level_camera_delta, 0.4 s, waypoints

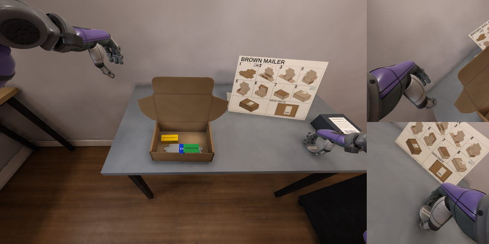R 598 536 315, -1 100 -1, -5 1 100, 43, tips 15 16 125, 21 73 126, 4 75 125, -13 70 121. L -213 193 399, 6 95 30, -20 31 -93, 42, tips 15 -18 124, 21 -75 126, 4 -76 126, -13 -76 122. Base. Head 0 49. Camera 1372, 0 75 66, 100 0 0

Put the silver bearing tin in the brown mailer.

R500500500500500500482t504545483i499473491m501483495r500496500 Lt500501500m500500500 B500500500
